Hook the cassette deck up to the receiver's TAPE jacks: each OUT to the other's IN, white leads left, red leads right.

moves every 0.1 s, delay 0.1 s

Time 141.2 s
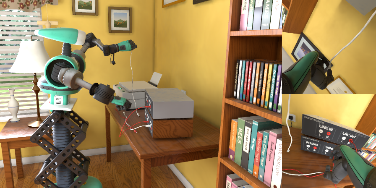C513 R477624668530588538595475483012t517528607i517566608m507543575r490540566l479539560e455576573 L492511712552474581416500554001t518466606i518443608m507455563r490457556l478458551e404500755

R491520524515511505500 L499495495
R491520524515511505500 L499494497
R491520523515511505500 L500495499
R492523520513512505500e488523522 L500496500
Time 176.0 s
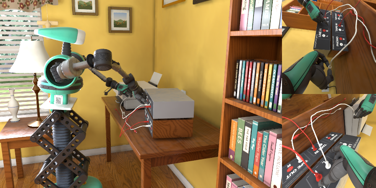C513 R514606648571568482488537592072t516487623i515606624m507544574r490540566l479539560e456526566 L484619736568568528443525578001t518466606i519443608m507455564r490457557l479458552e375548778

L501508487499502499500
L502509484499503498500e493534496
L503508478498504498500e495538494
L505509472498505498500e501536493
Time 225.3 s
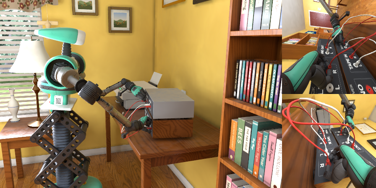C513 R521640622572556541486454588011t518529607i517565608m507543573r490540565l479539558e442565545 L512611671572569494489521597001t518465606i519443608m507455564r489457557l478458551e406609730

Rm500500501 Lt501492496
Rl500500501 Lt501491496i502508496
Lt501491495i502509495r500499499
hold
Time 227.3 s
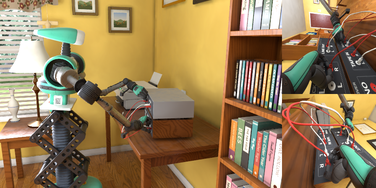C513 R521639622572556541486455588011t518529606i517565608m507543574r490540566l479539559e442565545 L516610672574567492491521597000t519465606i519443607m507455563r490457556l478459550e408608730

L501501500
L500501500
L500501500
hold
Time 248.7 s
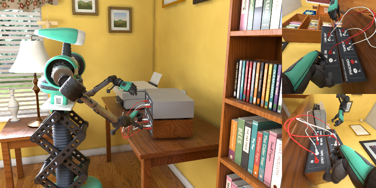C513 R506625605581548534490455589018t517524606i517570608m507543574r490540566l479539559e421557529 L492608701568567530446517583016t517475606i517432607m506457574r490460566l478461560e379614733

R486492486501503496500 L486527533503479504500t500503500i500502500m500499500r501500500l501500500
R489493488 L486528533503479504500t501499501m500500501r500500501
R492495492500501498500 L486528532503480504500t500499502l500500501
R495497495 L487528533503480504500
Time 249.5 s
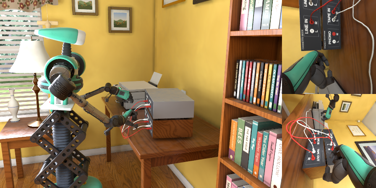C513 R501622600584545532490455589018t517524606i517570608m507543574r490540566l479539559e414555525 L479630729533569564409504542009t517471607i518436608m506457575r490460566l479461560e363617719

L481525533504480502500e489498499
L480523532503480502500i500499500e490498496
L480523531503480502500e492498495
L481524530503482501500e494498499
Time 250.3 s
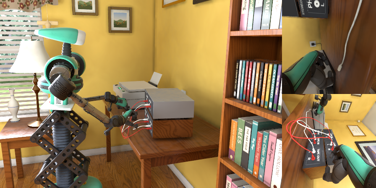C513 R501622600583545532490455589018t517524606i517570608m507543574r490540566l479539559e414555525 L467648750503565576400501503010t517471607i518435608m506457575r490460566l479461560e358616718

L499506503500499500500
L499503501
hold
hold
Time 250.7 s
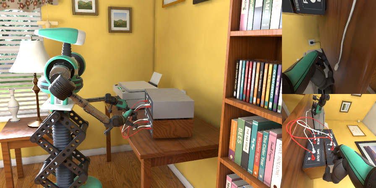C513 R501622600584545532490455589018t517524606i517570608m507543574r490540566l479539559e414555525 L467649751502565576400500503010t517471607i518435608m506457575r490460566l479461560e358616717

hold
L500502500
L500504500
L499508500500501500500
L498512500500502500500
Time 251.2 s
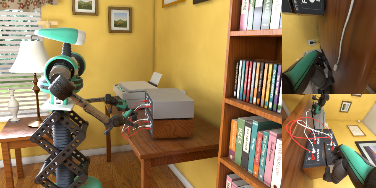C513 R501622600584545532490455589018t517524606i517570608m507543574r490540566l479539559e414555525 L467652750503565576400500504010t517471607i518435608m506457575r490460566l479461560e358616717

L498514500
L499514500500501500500
L499510499
L499507500
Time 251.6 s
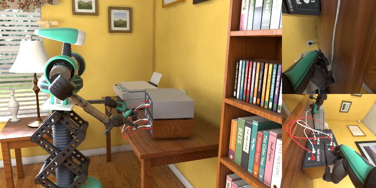C513 R501622600584545532490455589018t517524606i517570608m507543574r490540566l479539559e414555525 L466656750504565576400500505010t517471607i518435608m506457575r490460566l479461560e357616717

Lt501500500
L500503500
Lt502501500
L500503500
Lt503500500
hold
Li500500501
Lt504501501
Lt502498501i500502501
L501503502t501496501i500505501
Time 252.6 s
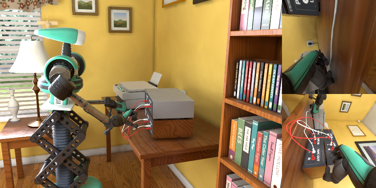C513 R501622600584545532490455589018t517524606i517570608m507543574r490540566l479539559e414555525 L466656750505565576400501505010t516471606i518435608m506457575r490460566l479461560e357616717

L502503504
L501503505500501501500t501496500i501505500
Li501505500
Lt501498500i501505500
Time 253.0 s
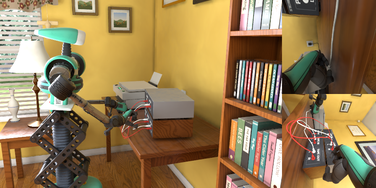C513 R501622600584545532490455589018t517524606i517570608m507543574r490540566l479539559e414555525 L467656751505565576400501506002t517466606i518441608m506457575r490460566l479461560e357616718

Lt501498500
Lt501501499i500501499r500500499l500500499
Lt501497498i501504498m500500497r500500497l500500498
Lt501494496i501507496l501500497
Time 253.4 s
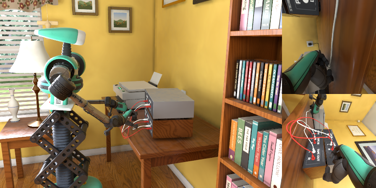C513 R501622600584545532490455589018t517524606i517570608m507543574r490540566l479539559e414555525 L467656751505565576400500506002t517466605i519442607m506457574r490460565l479461559e357616718

Lm500500497r500500497
L499502500t501493497i501508497m500500497r500500497l501499497
L499499499m500500497r500500497
L499495497500500500500m500500497r500500497l500500498
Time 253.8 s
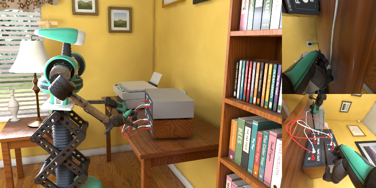C513 R501622600584545532490455589018t517524606i517570608m507543574r490540566l479539559e414555525 L467656751505565576400500506001t517465606i518443607m506457570r490460561l479460555e357616718

L500488493500501499500t501492497i502509496m500500497r500500497l500500498
L503481488500503498500t500495498i501506497m500500497l500500498
L505478480499507497500t500497499i500504498m500500497r500499497l500499498
L508478472498510495500r500499498
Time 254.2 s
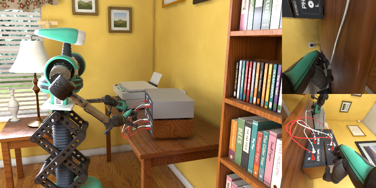C513 R501622600584545532490455589018t517524606i517570608m507543574r490540566l479539559e414555525 L469649745512565575401504513001t517466606i518443608m507457565r490459558l479460553e356616718

L510478465498514492500m500499498l500499499
L512477462497516491500r499498500
L512477460497517491500t501496498i501504498r499498499
L513477460497517491500t501495497i501505497l500499499
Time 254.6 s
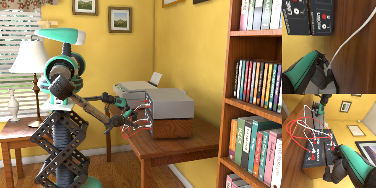C513 R501622600584545532490455589018t517524606i517570608m507543574r490540566l479539559e414555525 L474640729536565567407516534001t517466606i519443608m507456564r490457557l478459552e353614721

L512478462497518491500t500494497i501506497m500499499
L512479465496518492500t500493497i501507496
L510483471496519493500t501492496
L509486477496519493500i502508495
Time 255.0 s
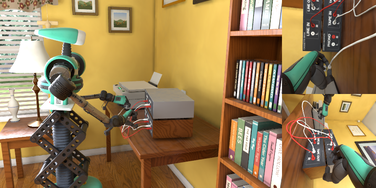C513 R501622600584545532490455589018t517524606i517570608m507543574r490540566l479539559e414555525 L480632715558563551421528555002t517466606i518443608m507455563r490457556l478458551e353612728

L508489483497519494500
L508490486497520495500
L508491487497520495500
L508492487496520495500
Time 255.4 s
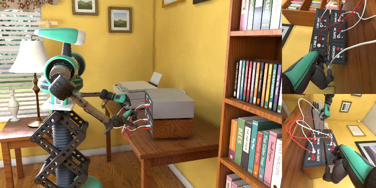C513 R501622600584545532490455589018t517524606i517570608m507543574r490540566l479539559e414555525 L483628707574560530441536572002t518466606i519443608m507455563r490457556l478458551e357605745

L508492488496520495500
L508490487497520496500
L511485485497520497500
L514478482497519498500
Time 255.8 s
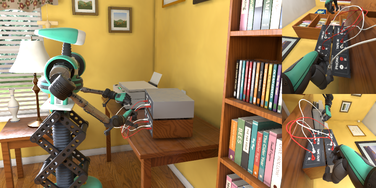C513 R501622600584545532490455589018t517524606i517570608m507543574r490540566l479539559e414555525 L487623700582557506465542584002t518466606i519443608m507455563r490457556l478458551e368593760

L516472482497516499500
L516469482498513501500
L516469482499511501500
L517472483499510501500
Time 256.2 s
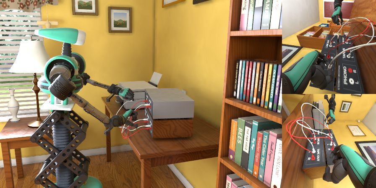C513 R501622600584545532490455589018t517524606i517570608m507543574r490540566l479539559e414555525 L493613693582557491479544587002t518466606i519443608m507455563r490457556l478458551e385579770

L518477484499509501500
L520484487499507501500
L521492488498506500500
L518498490499505500500t500494497i500506496r500499499
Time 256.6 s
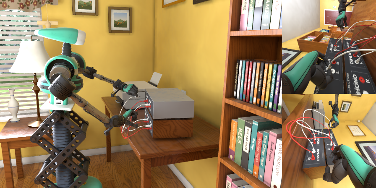C513 R501622600584545532490455589018t517524606i517570608m507543574r490540566l479539559e414555525 L502606687580557481488545588002t518466606i519443608m507455563r490457556l478458551e399569771

L512500494499503500500t500497499i500504498
L506500497
L502501498m500501501r500501501
Ll501501501
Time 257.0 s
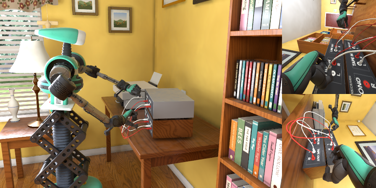C513 R501622600584545532490455589018t517524606i517570608m507543574r490540566l479539559e414555525 L505607685579557479490546588002t517466606i519443608m507455563r490457556l478458551e403568770

hold
hold
L502501500500501500500
L504504499500502501500
L508507498500503502500
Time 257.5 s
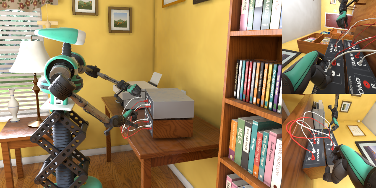C513 R501622600584545532490455589018t517524606i517570608m507543574r490540566l479539559e414555525 L505608685579558478491546588001t517466606i519443608m507456564r490458557l479459552e405567770

L510509496500503503500
L510508497500502503500
L509505498
L506502500500501501500
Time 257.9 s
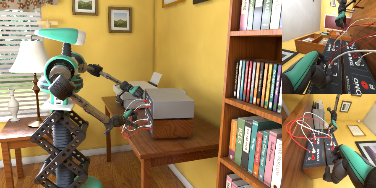C513 R501622600583545532490455589018t517524606i517570608m507543574r490540566l479539559e414555525 L509611684576560476492546589001t517466606i519443608m507456564r490458557l479459552e410564768

L504500500
L503500501
L503500500
L504500500
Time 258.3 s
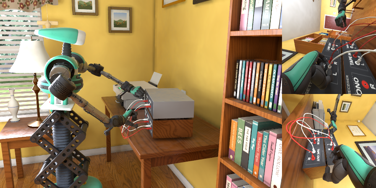C513 R501622600584545532490455589018t517524606i517570608m507543574r490540566l479539559e414555525 L511611684576561476492545589001t517466606i519443608m507456564r490458557l479459552e412563767

L504499500
Lt500496498
Lt500495498i501505498
Lt500494497i501506497m500499499r500499499l500499499
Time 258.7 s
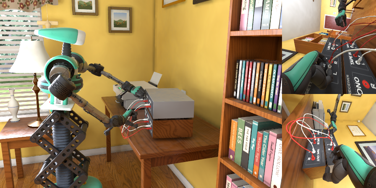C513 R501622600584545532490455589018t517524606i517570608m507543574r490540566l479539559e414555525 L511611684576561476492545589001t518466606i519443608m507456564r490458557l479459552e413563767

Lt500493497
Li501507496
Lt500492496i501508495
hold
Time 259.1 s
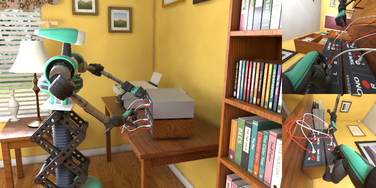C513 R501622600584545532490455589018t517524606i517570608m507543574r490540566l479539559e414555525 L511611684576561476492545589002t518466606i519443607m507455563r490457556l478458551e413563767

hold
L501500500500499498500t501486492i503513492m500501501l500501501
L502500501500499496500t502478487i504519487
L503500501t502477485i505520485
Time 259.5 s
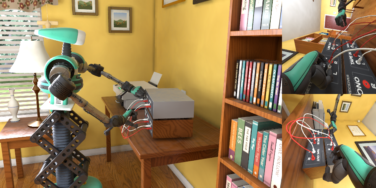C513 R501622600584545532490455589018t517524606i517570608m507543574r490540566l479539559e414555525 L511611684577559476493546589001t518466606i519444607m507455564r490457556l478459552e412565767

L505499502t502478487i504519487m500499499l500499499
L508499502t502476485i504521485
L509499503i505521485
L510499503
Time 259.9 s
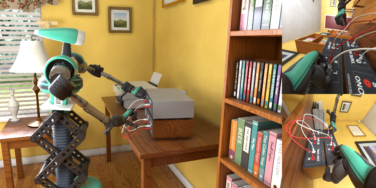C513 R501622600584545532490455589018t517524606i517570608m507543574r490540566l479539559e414555525 L513611684578558476493546589001t518466607i519444608m507455563r490457556l478458551e412565766

L512499504
L513500504
L514500503
hold
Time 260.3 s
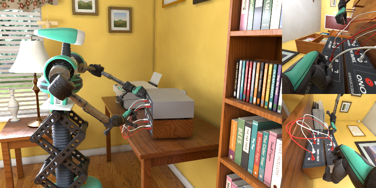C513 R501622600584544532490455589018t517524606i517570608m507543574r490540566l479539559e414555525 L514611685578558476494546589001t518465607i519444608m507455563r490457556l478458550e414565766

hold
L506502502
L503501501
L501501500
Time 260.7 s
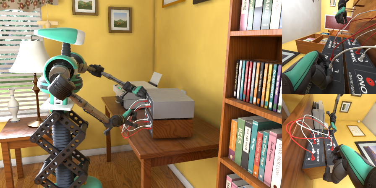C513 R501622600584545532490455589018t517524606i517570608m507543574r490540566l479539559e414555525 L515610685579557476493546589001t518465607i519444608m507455563r490457556l478458550e413565766

L500501499
L500501499
hold
hold
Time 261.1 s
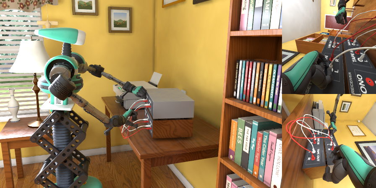C513 R501622600584545532490455589018t517524606i517570608m507543574r490540566l479539559e414555525 L514611685578557477493546589001t518465607i518444608m507455563r490457556l478458550e413565766

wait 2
Rt499495500i499505500 Lt502487493i503512493
Lt501500500i500501500
Lt500501500i500499500
Lt500502500i500498500
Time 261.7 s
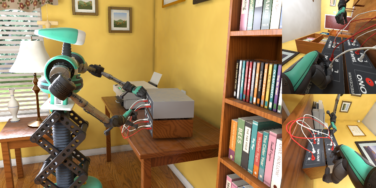C513 R501622600584545532490455589025t516519606i516575608m507543574r490540566l479539559e414555525 L514611685578558476493546589001t518465607i518444609m507455563r490457556l478458550e413565766

Lt500503500i500497500
Lt500503500i499497500
Lt500508499i499491499m500501504r500502503l501502503
Lt499511500i498487499m500502507r500501503l500502504
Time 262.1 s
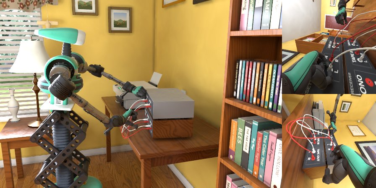C513 R501622600584545532490455589026t516519606i516575608m507543574r490540566l479539559e414555525 L514611685578558476493546589006t518469607i518440608m507455563r490457556l478458550e413565766

Lt499511500i499486499m500502507r500502506l501502508
Lt499508501i499491500m500500506r500500504
Lt499504499m500500505r500500502l501501506
Lr500500502l500500506
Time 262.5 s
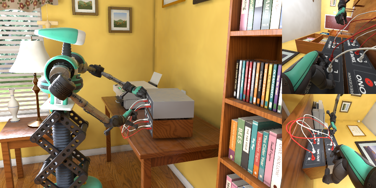C513 R501622600584545532490455589026t516519606i516575608m507543574r490540566l479539559e414555525 L514611685578558476493546589025t517481607i517425608m507456572r490459562l479461558e413565766

Lt500500499r500500502l500500506
hold
L501500500r500501501l500500503
Lr500501501e500503499
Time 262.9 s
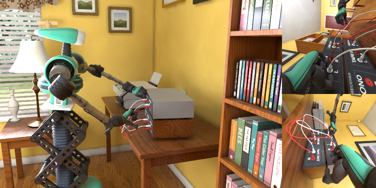C513 R501622600584545532490455589026t516519606i516575608m507543574r490540566l479539559e414555525 L514611685578558476493546589026t516482606i516425608m507457574r490459565l479461564e413566766

Lr500501501l500500502e498507499
Le497509499
Ll500499500
Ll500500499e498508498
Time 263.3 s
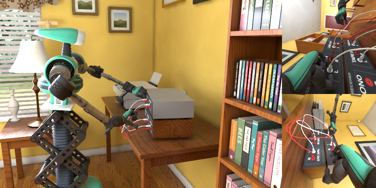C513 R501622600584545532490455589026t516519606i516575608m507543574r490540566l479539559e414555525 L514611685578557476493546589026t516482606i516425608m507457574r490460566l479462565e411569766

Ll500500498e497510498
L501501500l500500498e496510498
Le497510497
Ll500499498e496510497
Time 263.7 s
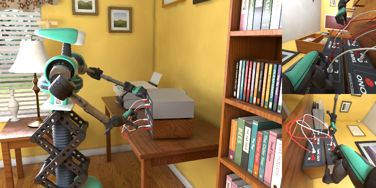C513 R501622600584545532490455589026t516519606i516575608m507543574r490540566l479539559e414555525 L514611684578557476493546589026t516482606i516425608m507457574r490460566l479461563e410573765

Ll500499497e496512497
Ll500499497e495513496
L501501501l500500497e495515495
Le494516494
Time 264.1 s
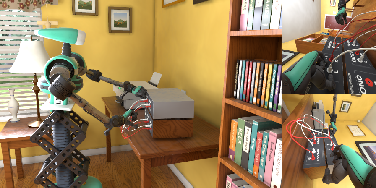C513 R501622600584545532490455589026t516519606i516575608m507543574r490540566l479539559e414555525 L514610684578557476493546589026t516482606i516425608m507457574r490460566l479460559e408578763

L500501501e493520493
Le492522490
Le492524488
L499498502e493516491
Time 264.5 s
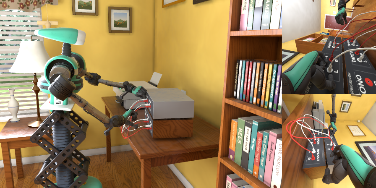C513 R501622600584545532490455589026t516519606i516575608m507543574r490540566l479539559e414555525 L514611684578557476493546588026t516482606i516425608m507457574r490460566l479460558e405587760

L497495504501500501500l500500501e494507498
L493487507e493494507
L487483510
L480479516503498501500
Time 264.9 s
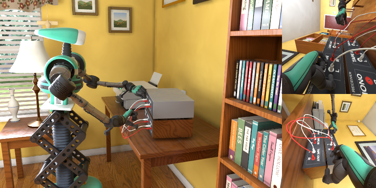C513 R501622600583545532490455589026t516519606i516575608m507543574r490540566l479539559e414555525 L512607687578558477493545589026t516482606i516425608m507457574r490460566l479460559e401586762

L474480522505497502500
L469480527506496503500
L466483529507495505500
L467483529508494505500l500501501
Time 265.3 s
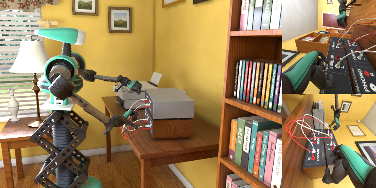C513 R501622600584545532490455589026t516519606i516575608m507543574r490540566l479539559e414555525 L500598698577563486486538592026t516482606i516425608m507457574r490460566l479460559e391569773

L469485528507495504500
L474487523506496504500
L479490518505497503500
L486492513504498502500
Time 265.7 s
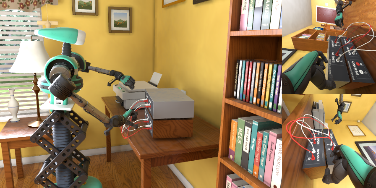C513 R501622600584545532490455589026t516519606i516575608m507543574r490540566l479539559e414555525 L489593709574567497478528593026t516482606i516425608m507457574r490460566l478461560e379553777

L492496508
L496498504501499501500
hold
hold
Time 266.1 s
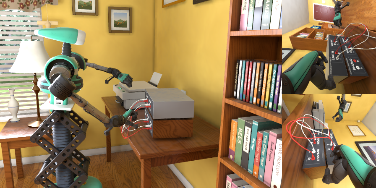C513 R501622600583545532490455589026t516519606i516575608m507543574r490540566l479539559e414555525 L486592711573568499476526594026t516482606i516425608m507457574r490460566l478461560e376549778

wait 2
Lt500500501i500499501
Lt501504507i499494509
Lt502513515i498483516
Lt500523516i499478514
Lt498525509i500479506
